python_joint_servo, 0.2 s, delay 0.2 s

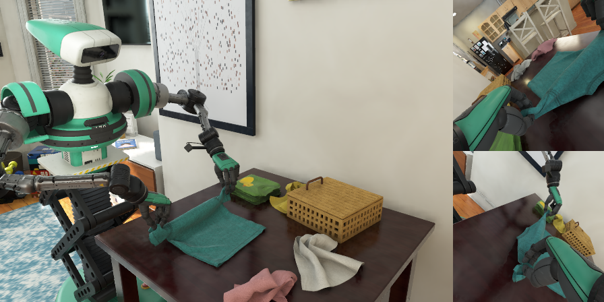R joints 72 42 -74 95 99 -62 -53, 480 -55 814, 1 3 -100, -8 100 3, 0, tips 16 42 122, 23 57 124, 6 57 124, -10 43 56, -22 42 51. L joints 3 77 -18 125 35 -36 42, 476 270 810, 20 -6 -98, -94 26 -21, 0, tips 16 -43 122, 23 -58 125, 6 -58 124, -10 -43 56, -22 -42 51. Torso joints 210. Camera 1264 -603 1352, -63 71 -32, 75 66 -3
right.servo_j([1.248, 0.738, -1.292, 1.651, 1.731, -1.073, -0.930])
right.gripper.move(0.000)
right.move_thumb(0.016, 0.042, 0.122)
right.move_index(0.023, 0.057, 0.124)
right.move_middle(0.006, 0.057, 0.124)
right.move_ring(-0.010, 0.043, 0.056)
right.move_little(-0.022, 0.042, 0.051)
left.servo_j([0.058, 1.351, -0.306, 2.189, 0.606, -0.630, 0.733])
left.gripper.move(0.000)
left.move_thumb(0.016, -0.043, 0.122)
left.move_index(0.023, -0.058, 0.125)
left.move_middle(0.006, -0.058, 0.124)
left.move_ring(-0.010, -0.043, 0.056)
left.move_little(-0.022, -0.042, 0.051)
torso.move(0.210)

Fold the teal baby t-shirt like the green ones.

right.servo_j([1.216, 0.716, -1.298, 1.605, 1.729, -1.066, -0.993])
right.move_thumb(0.017, 0.051, 0.118)
right.move_index(0.022, 0.052, 0.122)
right.move_middle(0.006, 0.053, 0.122)
right.move_ring(-0.011, 0.043, 0.056)
right.move_little(-0.021, 0.042, 0.051)
left.servo_j([0.041, 1.258, -0.322, 2.165, 0.488, -0.671, 0.780])
left.move_thumb(0.016, -0.053, 0.118)
left.move_index(0.022, -0.052, 0.123)
left.move_middle(0.006, -0.052, 0.122)
left.move_ring(-0.010, -0.044, 0.056)
left.move_little(-0.021, -0.042, 0.051)
